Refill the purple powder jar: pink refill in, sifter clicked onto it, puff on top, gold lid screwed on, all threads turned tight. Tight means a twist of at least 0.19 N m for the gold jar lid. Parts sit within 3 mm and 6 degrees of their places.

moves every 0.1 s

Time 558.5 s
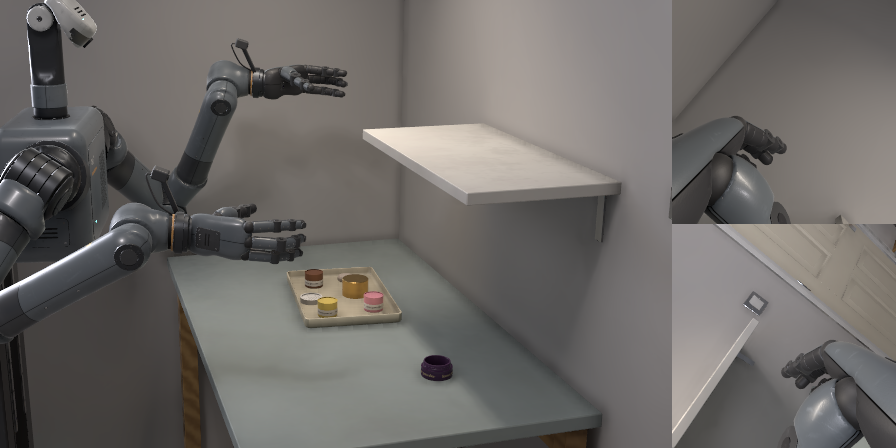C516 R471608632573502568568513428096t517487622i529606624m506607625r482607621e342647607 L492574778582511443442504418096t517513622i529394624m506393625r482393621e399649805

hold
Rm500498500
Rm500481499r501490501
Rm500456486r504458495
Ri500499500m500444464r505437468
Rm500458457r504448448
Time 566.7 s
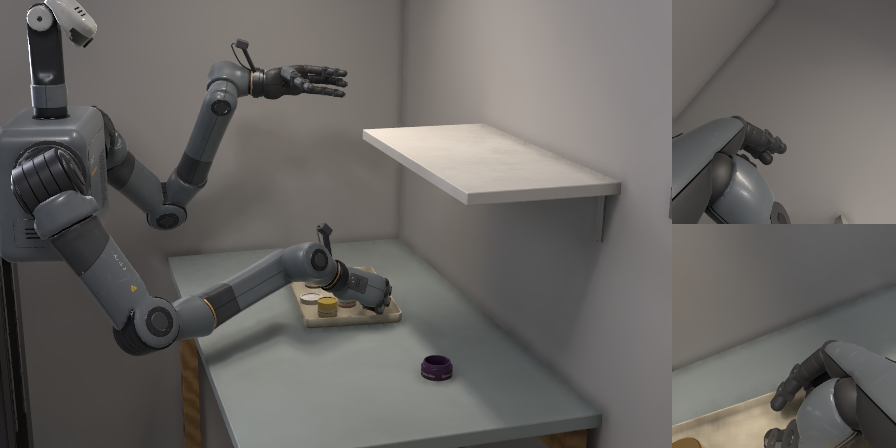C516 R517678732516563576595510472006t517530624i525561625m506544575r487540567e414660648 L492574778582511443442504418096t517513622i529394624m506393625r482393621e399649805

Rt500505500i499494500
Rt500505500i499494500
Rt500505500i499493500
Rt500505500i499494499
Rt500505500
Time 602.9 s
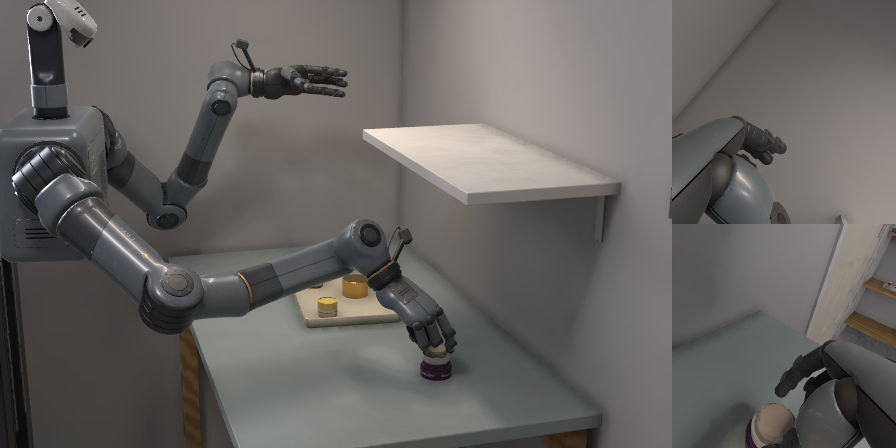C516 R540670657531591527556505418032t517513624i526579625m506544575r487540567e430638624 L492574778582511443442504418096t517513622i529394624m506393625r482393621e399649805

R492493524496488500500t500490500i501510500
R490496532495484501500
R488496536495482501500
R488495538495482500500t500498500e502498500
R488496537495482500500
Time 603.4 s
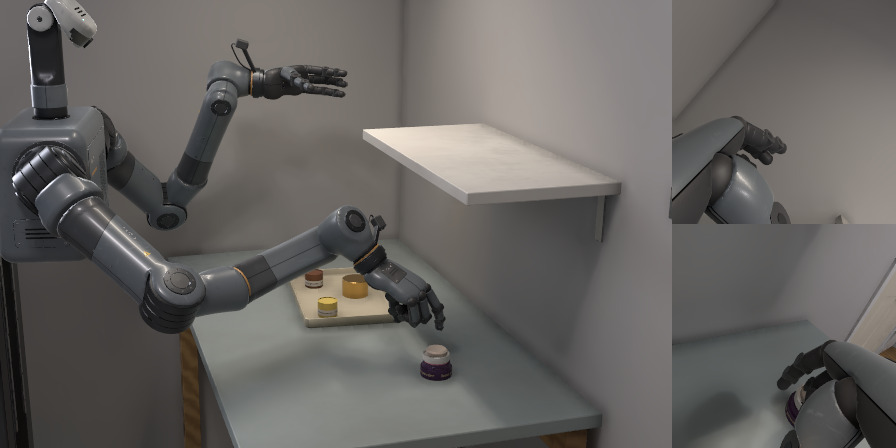C516 R534667675522594525579498439046t517504624i527588625m506544575r487540567e430638625 L492574778582511443442504418096t517513622i529394624m506393625r482393621e399649805

R488495537495481501500
R488495538495481501500
R488495538495482500500
R488495538495482500500
R488495538495482501500e508493508
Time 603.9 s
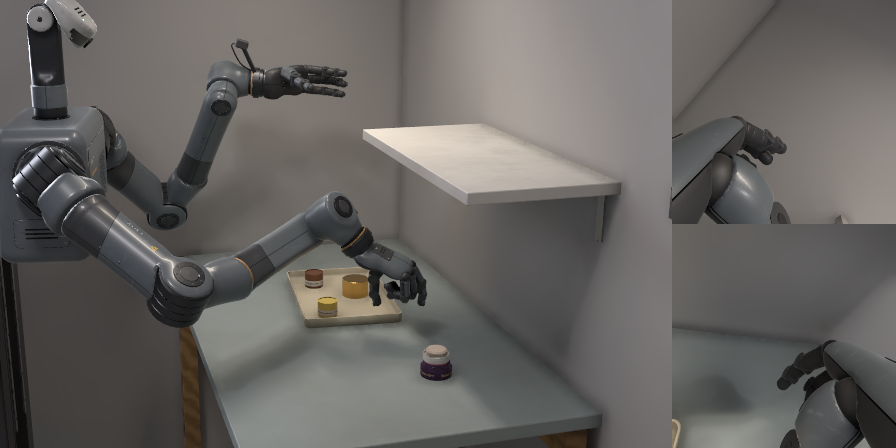C516 R527665696513597522595494470046t517503624i527588625m506544575r487540567e433637628 L492574778582511443442504418096t517513622i529394624m506393625r482393621e399649805

R488495538495482501500e509491509
R488496538495481501500
R488496538495481501500
R488495538495482500500
R488495538496482500500
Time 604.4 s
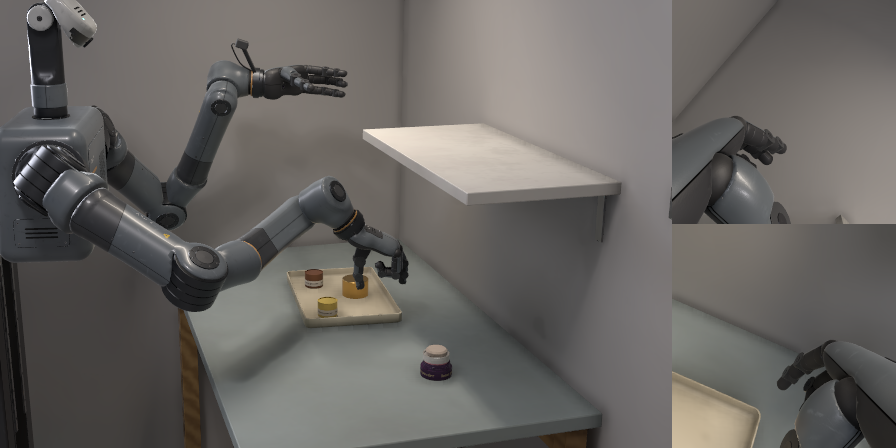C516 R520662717505599514600494505046t517503624i527588625m506544575r487540567e438633635 L492574778582511443443504418096t517513622i529394624m506393625r482393621e399649805

R488495539496482501500
R488495539495482501500
R488495539495482500500e511487520
R488495539495482500500
R488495538495482500500
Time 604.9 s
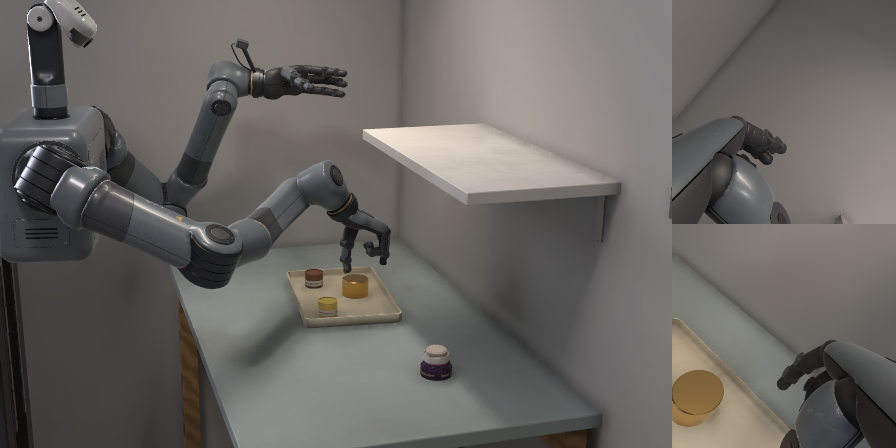C516 R513660738501600505592497540046t517503624i527588625m506544575r487540567e443627647 L492574778582511443443504418096t517513622i529394624m506393625r482393621e399649805

R488496536495482500500
R490496530496486500500
R493497523498490500500
R496498512499494500500
hold
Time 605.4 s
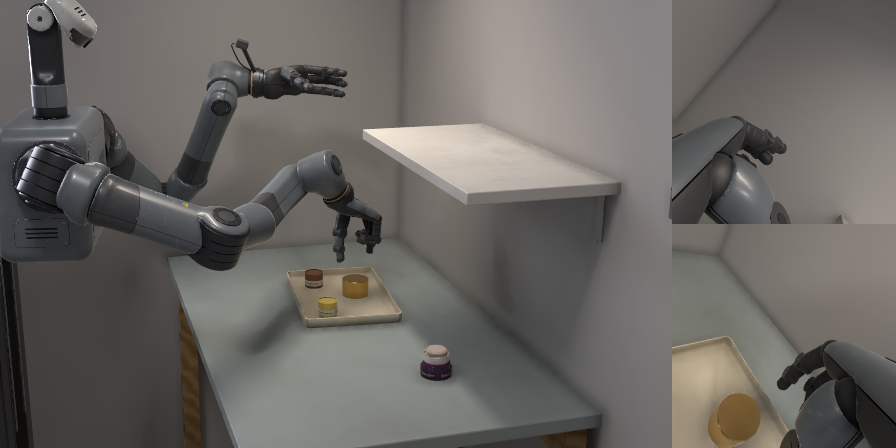C516 R509658750500600500582500557046t517503624i527588625m506544575r487540567e446623657 L492574778582511443443504418096t517513622i529394624m506393625r482393621e399649805

hold
hold
R500500500
Rt500498500i500503500m500500504
Rt500493500i501509500m500505522
Rt500488499i501514499m500524541
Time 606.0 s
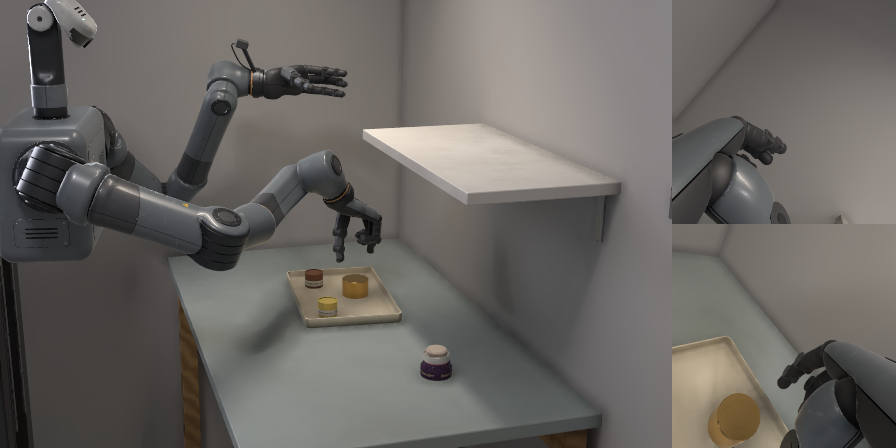C516 R509658750500600500582500557050t516501624i528592625m506543582r487540567e446623657 L492574778582511443442504418096t517513622i529394624m506393625r482393621e399649805

Rt500487498i501514498m500555543
Rt500490498m500553527
Rm500540508
Rm500518500
hold
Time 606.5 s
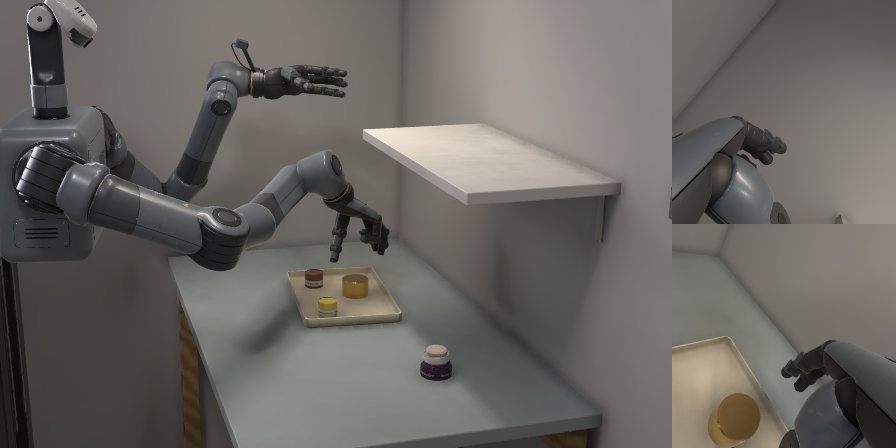C516 R509658750500600500582500557096t516487622i529606623m506604625r487540567e446623657 L492574778582511443442504418096t517513622i529394624m506393625r482393621e399649805

hold
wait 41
R499501501t501503501i500498501
R499509505t500512502i499490501m500494500
R498518510i498484501m500488500
R498524513t500509501m500488500
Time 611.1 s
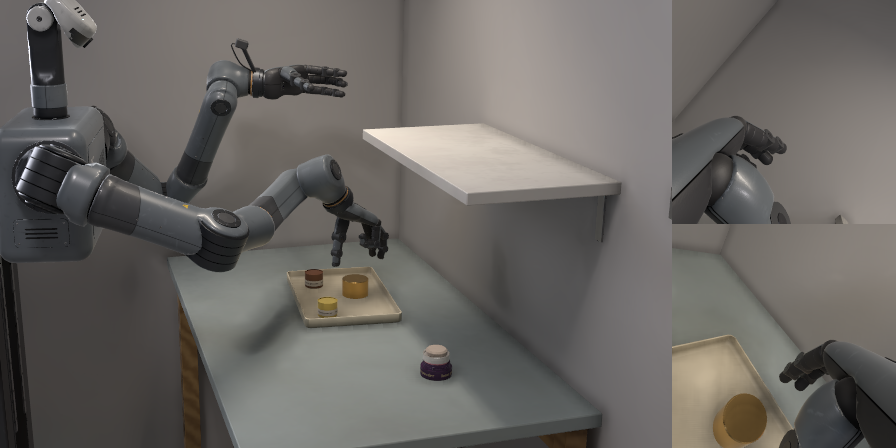C516 R509662752500600500582500557086t517496623i528595625m506601625r487540567e445624659 L492574778582511443442504418096t517513622i529394624m506393625r482393621e399649805

R498525513t500505500i500497500m500489500
R498522510t500504500i500499500m500495500
R499518506t500501500i500499500m500500499
R500515503t500511501i499493500m500497500r500500499
R500511501t500502500i500499500m500498500r500499500
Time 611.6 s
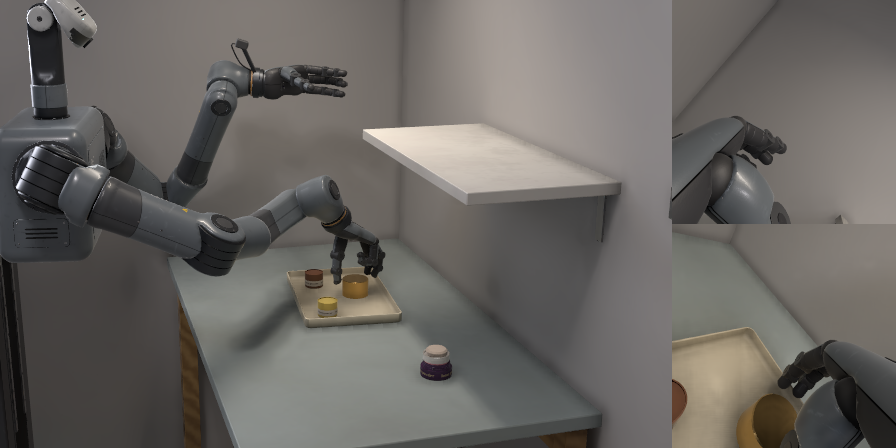C516 R508674757500600500582500557071t517503624i527589625m506592624r487540567e443628664 L492574778582511443443504418096t517513622i529394624m506393625r482393621e399649805

R500506500t500510500i500497500m500494500r500500499
Rt500497499i500503500m500499500r500500501
Rm500501500
R500499500500500501500t500500499i500497500m500497500
Rt500505500m500495500
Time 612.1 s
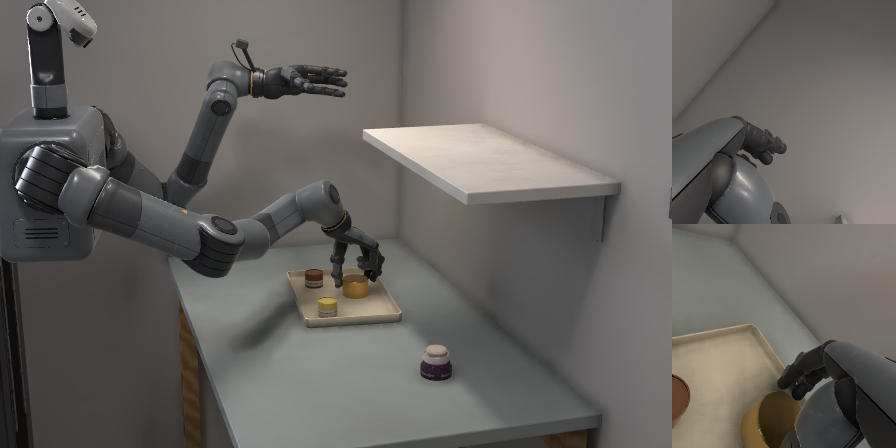C516 R508675757500600500582500557067t517506623i527589625m506589624r487540567e442629664 L492574778582511443442504418096t517513622i529394624m506393625r482393621e399649805

hold
Rt500506500i500495500m500495500
Rt500505500i500495500m500495500
Rt500504500i500495500m500495500
Rt500499500i500495500m500501500
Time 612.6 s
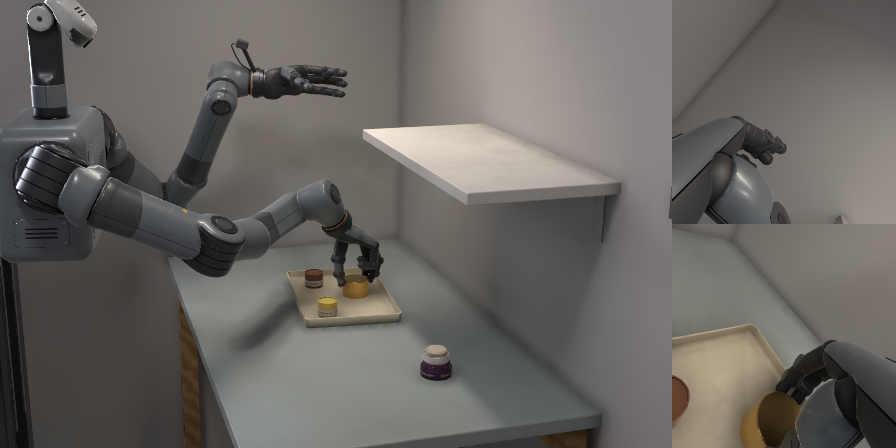C516 R508675757499600500582501557053t517512623i527581625m506581625r487540567e442628665 L492574778582511443442504418096t517513622i529394624m506393625r482393621e399649805

Rt501511499m500496499r500500499
Rt503534493i499485498m500485496r500500497
Rt505552481i498475494m500475492
Rt506555476i498471492m500472490r500500497
Rt507555475i497469491m500469489r500500497
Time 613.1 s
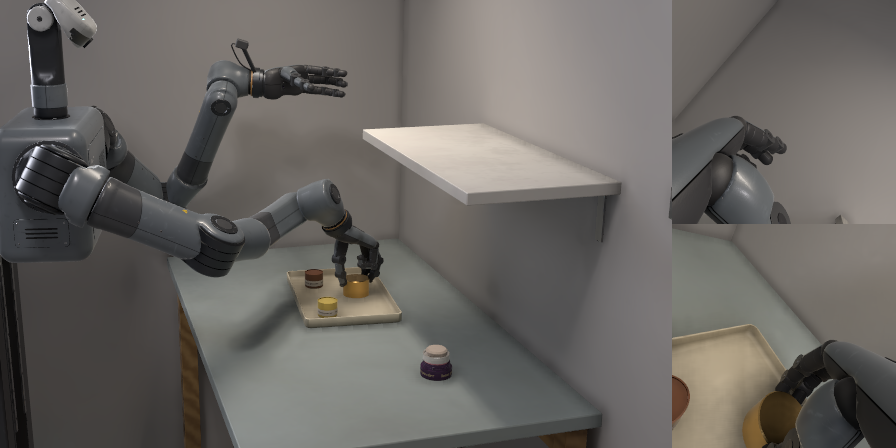C516 R508675757499600500582501557048t515516623i527579625m506581624r487540564e442628665 L492574778582511443442504418096t517513622i529394624m506393625r482393621e399649805

Rr500500497
Rr500500497
Rt510555474r500500497
R500499499
R501495495r500501497
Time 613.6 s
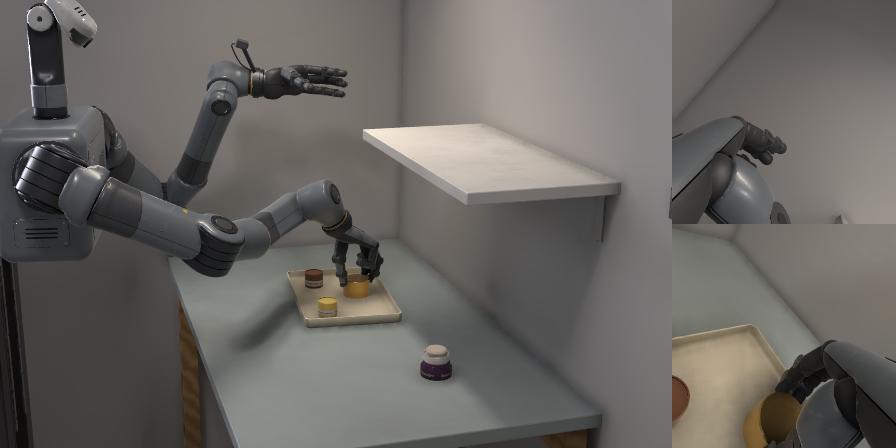C516 R508675757499600500582501557047t514516623i526579625m506581624r487540560e442628664 L492574778582511443442504418096t517513622i529394624m506393625r482393621e399649805

R504491489e504494488
R509491475500499500500
R513491463t510555474r500501499
R517492455500499500500
R518491452500498500500
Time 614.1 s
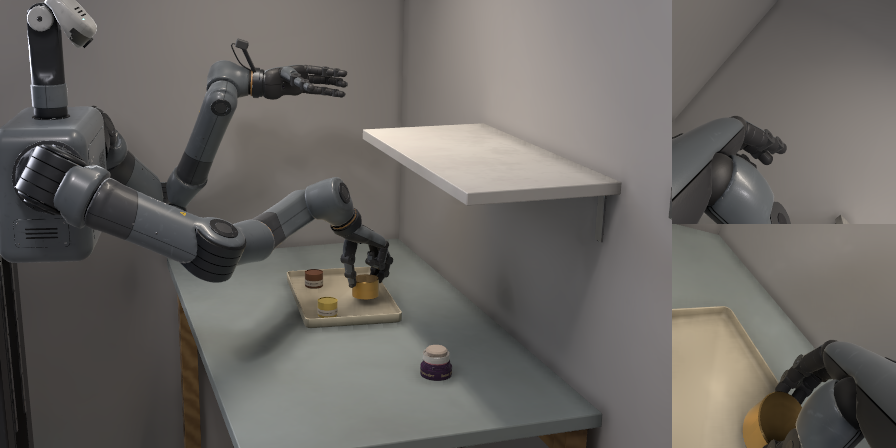C516 R514670742500600500581500558047t515516624i526579625m506581624r487542557e444627652 L492574778581511443442504418096t517513622i529394624m506393625r482393621e399649805

R518491451500498500500
R518491451500498500500
R518491451
R518491451500499501500e497489472
R518491451500498501500
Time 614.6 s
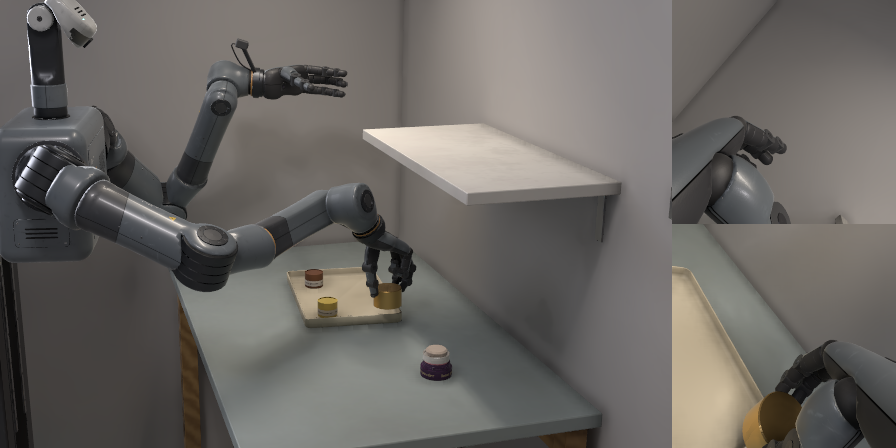C516 R524666715500600500579500561047t515516624i526579625m506581624r487542557e442624634 L492574778581511443442504418096t517513622i529394624m506393625r482393621e399649805

R519491451500498500500
R519493451
R518493450500499500500
R518494450499498500500
R519495451499498500500
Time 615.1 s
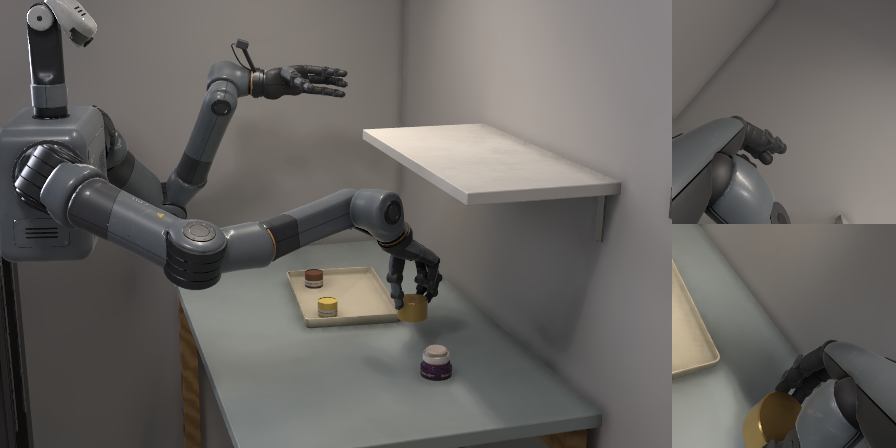C516 R533662690500600500577500563047t515516624i526579625m506581624r487542557e440619624 L492574778582511443442504418096t517513622i529394624m506393625r482393621e399649805

R519497452500498500500
R517498453
R514498461500499500500t511555474r500501499
R510499472
R505500486
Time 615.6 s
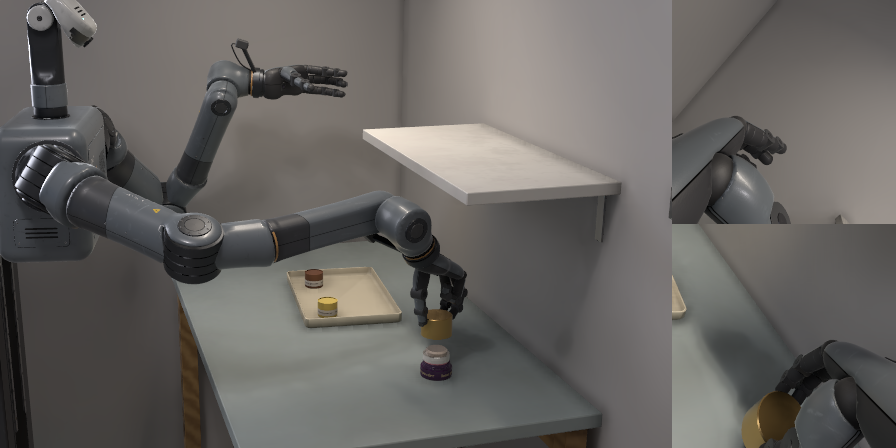C516 R542661665500600501575500566047t519516624i526579625m506580624r486543556e440616622 L492574778582511443442504418096t517513622i529394624m506393625r482393621e399649805

R502499496
R500499500t506556473m500471490
hold
R500500498
R499499490500500501500
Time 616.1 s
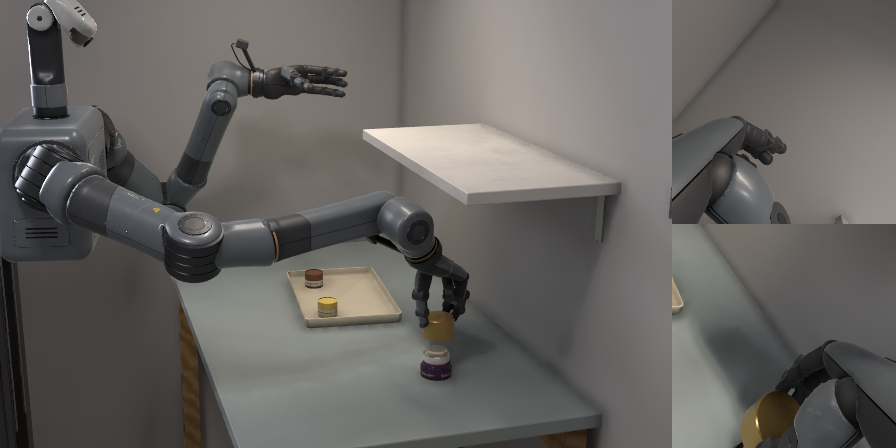C516 R543661664500600500576500566047t520516624i527579625m506579624r486543556e440616622 L492574778582511443442504418096t517513622i529394624m506393625r482393621e399649805

R498499482501500502500t504555474
R497504483501500502500
R498509488
R499511494500500501500e500500499
R499512499
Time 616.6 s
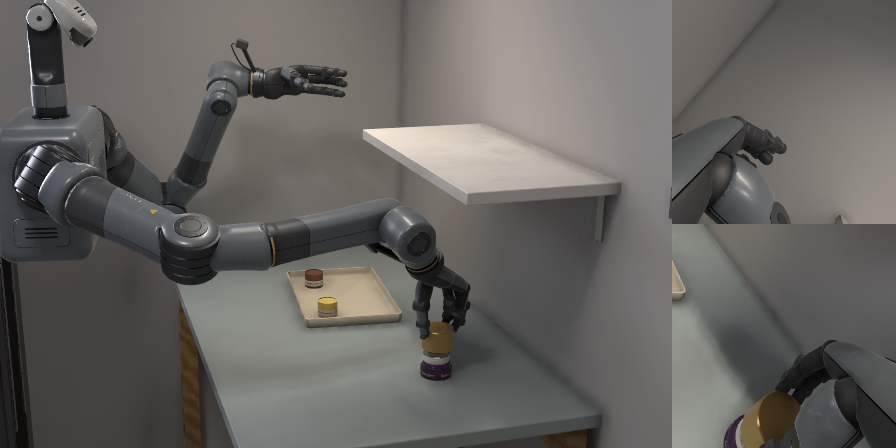C516 R542663657497600501575501566047t517516624i526579625m506580624r486543556e439616620 L492574778582511443442504418096t517513622i529394624m506393625r482393621e399649805

R500513500
R500514500
R500513500
R499512500
R500507500
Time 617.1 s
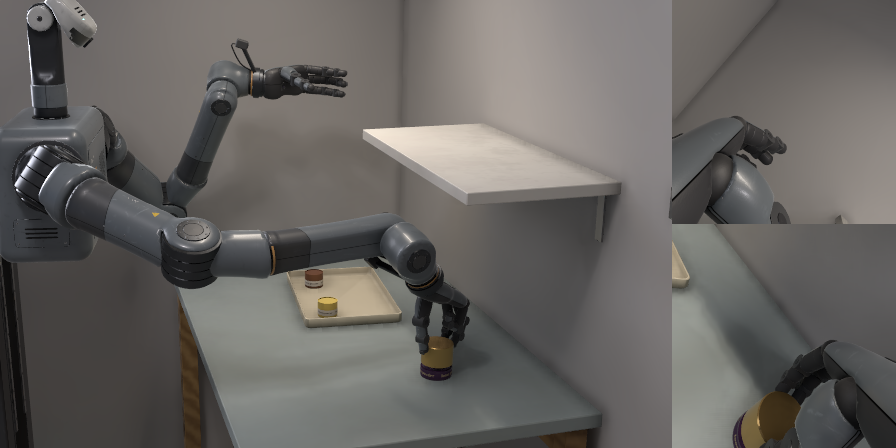C516 R542670657497600501575502566047t517516624i526579625m506580624r486543556e439618621 L492574778582511443442504418096t517513622i529394624m506393625r482393621e399649805

R500502500
hold
hold
R500508500
R499514499500503501500
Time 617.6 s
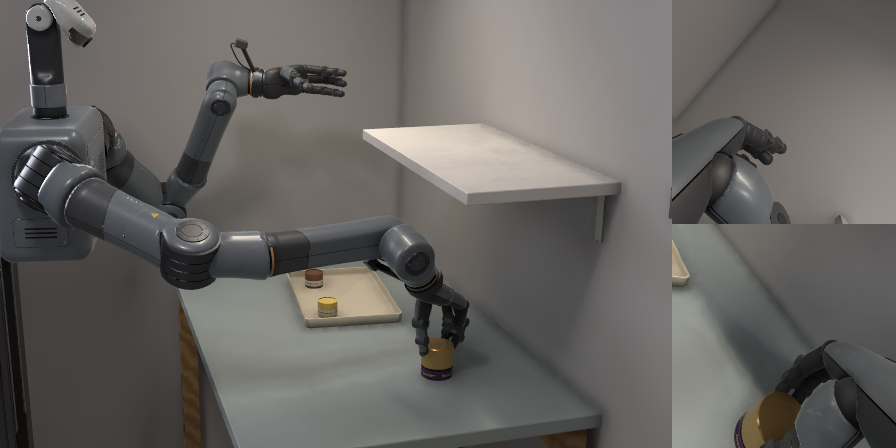C516 R542671657498600502576500565047t517515624i526579624m506580624r486543556e439618621 L491574778582511443442504418096t517513622i529394624m506393625r482393621e399649805

R498515499500518501500e491514492
R499515499499535502500e485522490
R499515499500546502500e485532500
R499515499500551501500e489536513
R499514499500554501500
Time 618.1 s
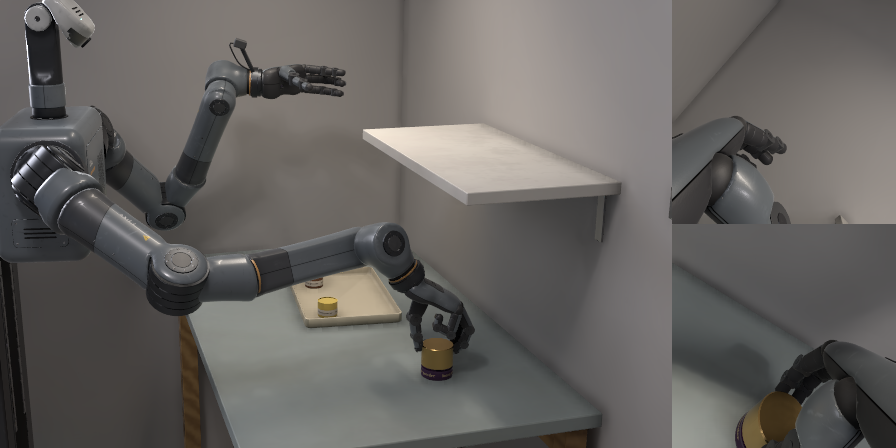C516 R542671657499600503600500507047t516516623i526579624m506580624r486543556e434629621 L491574778582511443443504418096t517513622i529394624m506393625r482393621e399649805

R499514498500555501500
R499514498500556501500
R499514498500556502500
R499514498500553502500
R499514498499548502500t506550480i498474494m500475492
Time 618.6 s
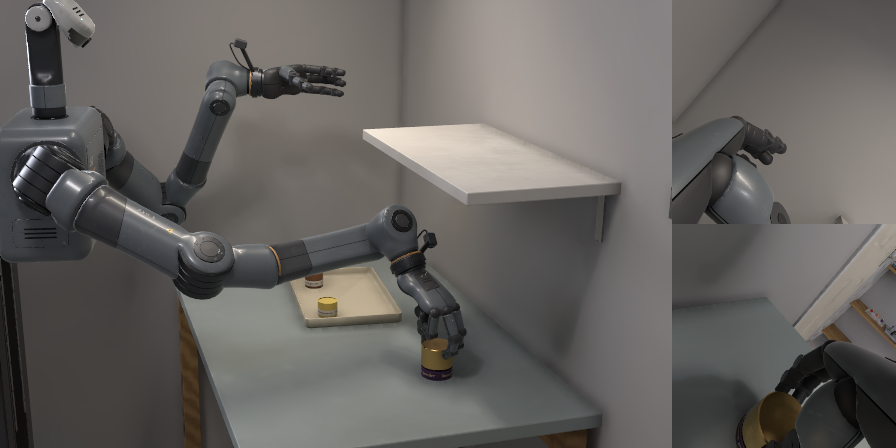C516 R542671657503600503552501414047t516515623i526579624m506580624r486543556e441631642 L491574779582511443443504418096t517513622i529394624m506393625r482393621e399649805

R499508499499532502500t502523496i499489499m500489498
R499502499500513501500t500499500i500501500m500500501
R499500498500503501500i500501500m500501500
Rt500499500i500502500m500501500
Rt500500499i500502500m500502500
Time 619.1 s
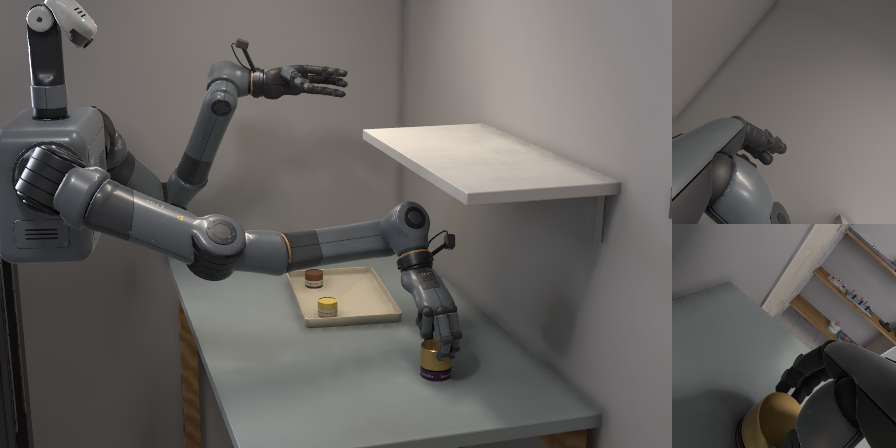C516 R542671656502600502534501406053t516512624i527581625m506582624r486543556e445625653 L492574778581511443442504418096t517513622i529394624m506393625r482393621e399649805

Rt500497499i500504500m500504500r500500501
Rt501490499i501509500m500510500r500499505
Rt501493500
Rt501498501i500503500m500504500r500499505
Rt500502501i500498500m500498500r500499505
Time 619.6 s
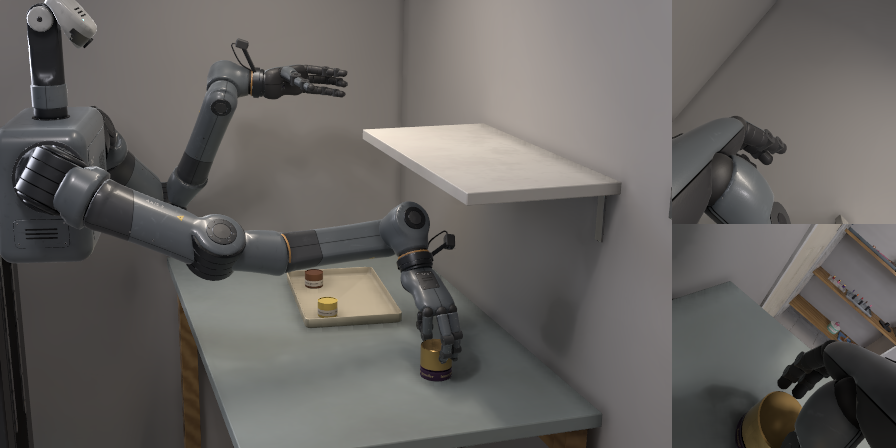C516 R542671656502600502534501406068t517505623i527589625m506591625r487542562e445625653 L492574778582511443442504418096t517513622i529394624m506393625r482393621e399649805

Rt500503501i500496500m500496500r500499505
Rt500502500i500496500m500495500r500499504
Ri500498500
hold
Rm500499500
Rt500498500i500502500m500501500
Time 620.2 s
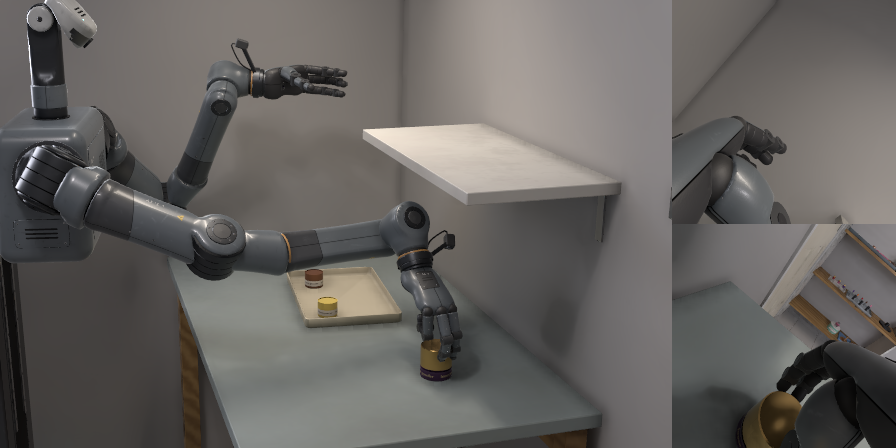C516 R542671657502600502534501406061t517508623i527585625m506586625r487541566e445625653 L492574778582511443442504418096t517513622i529394624m506393625r482393621e399649805

R500500500500491500500t500494500i501506500m500505500
R500500500500479500500e492512470
R499500499500465500500m500504500
R499500499500453501500i500501500
R499500499500447501500
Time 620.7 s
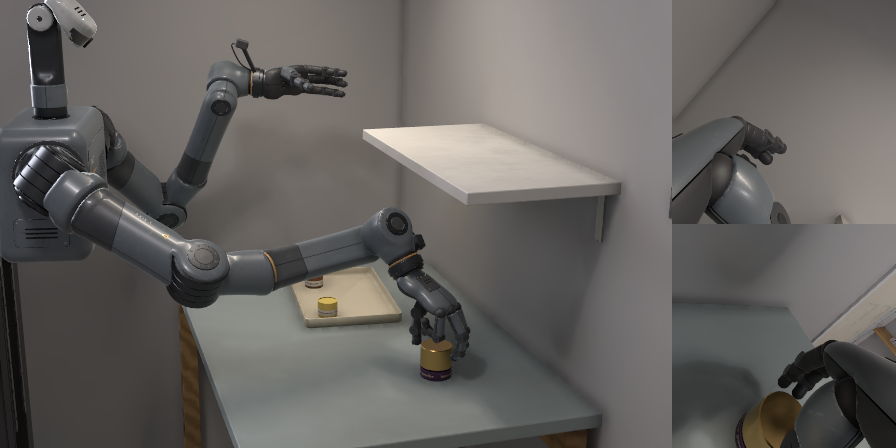C516 R542671656500600502581501441072t517502624i528591625m506591625r487541566e439632636 L492574778581511443442504418096t517513622i529394624m506393625r482393621e399649805

R500499500500445500500
R500499500500445500500e487494464
R500499499500446500500
R500499499501449500500
R500499500501452499500
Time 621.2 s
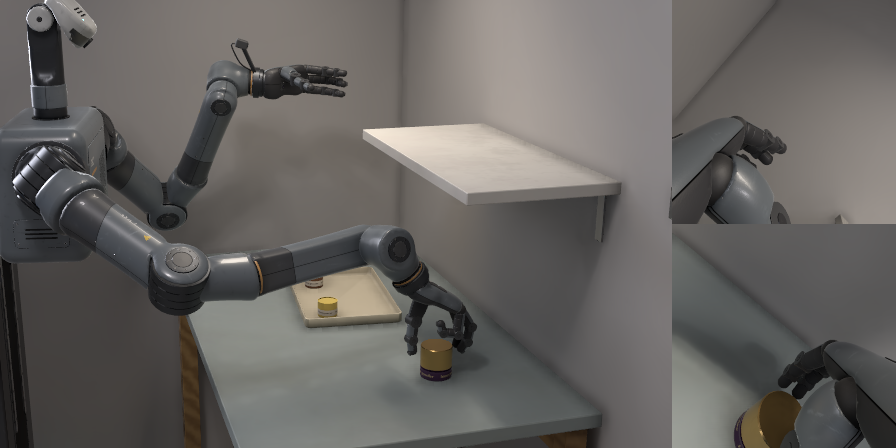C516 R542672656498600500596502528072t517502623i528591625m506591625r487541566e434629620 L492574778581511443442504418096t517513622i529394624m506393625r482393621e399649805

R500499500501458499500t500503500i500499500m500499500e511480502
R501498500501466500500t500513500i500494500m500494499r500500499
R501497499501476500500t500503500i500499500m500499500r500500501
R500499501501488500500t500499500i500499500m500499500
Rr500500501
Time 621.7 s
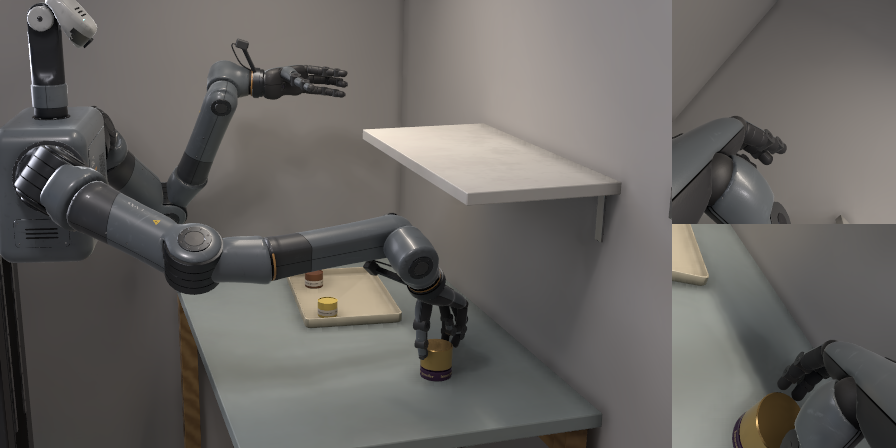C516 R542671656500600500567500574064t517508624i527589625m506588624r487540567e439621624 L492574778582511443443504418096t517513622i529394624m506393625r482393621e399649805

hold
hold
R499500498
R499500497t500503500i500497500m500497500
Rt500509500i499492500m500492500
Rt500512500i499488500m500488500
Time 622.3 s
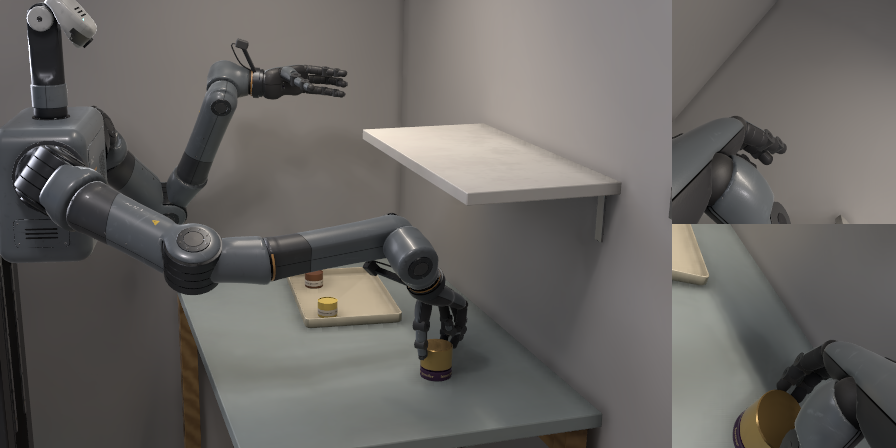C516 R541671656500600500567500574057t517510624i527583625m506583624r487541567e439621624 L492574778582511443442504418096t517513622i529394624m506393625r482393621e399649805

Rt500511500i499488500m500488500
Rt500499500i500500499
Rt502521497i499492499m500492498r500500498
Rt504544487i499482496m500484494r500500497
Rt506558475i498473493m500476490
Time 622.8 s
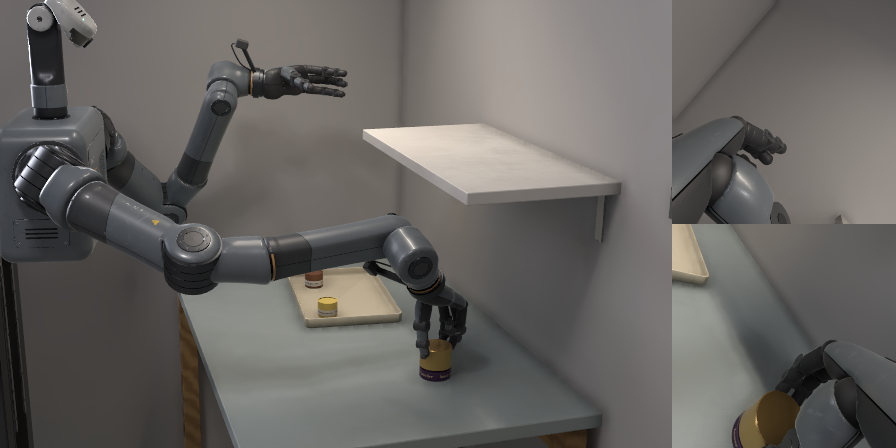C516 R541671655499600500567500574048t516514623i527580624m506579625r487541565e439621624 L492574778582511443442504418096t517513622i529394624m506393625r482393621e399649805

Rt506555476i498472493m500474490r500500497
Rt508556475i497468492m500470489r500500497
R500501500r500500497
R499507500r500500497
R498514500500503500500
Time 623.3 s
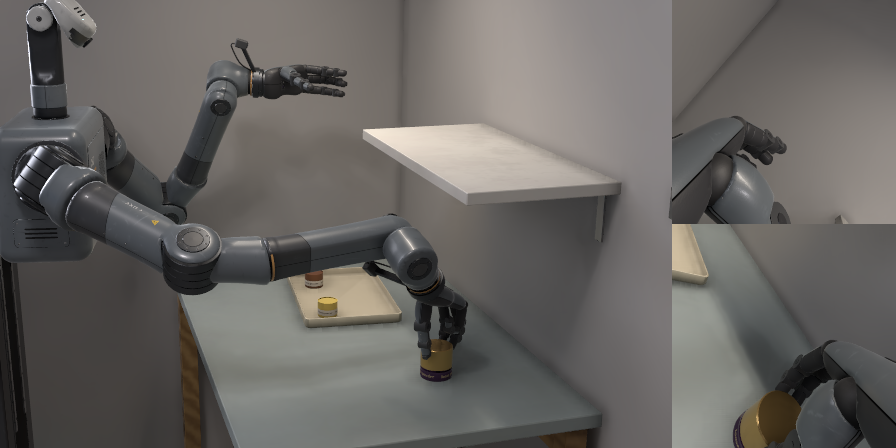C516 R541671656500600501568499573047t514515623i526579625m506579624r487541560e439621624 L491574778582511443442504418096t517513622i529394624m506393625r482393621e399649805

R498516500499519500500t510556474r500500497e486523494
R498515499499537501500t510556474e479536494
R498515499500547501500e480534498
R498515499500550501500r500501498
R498515499500552501500
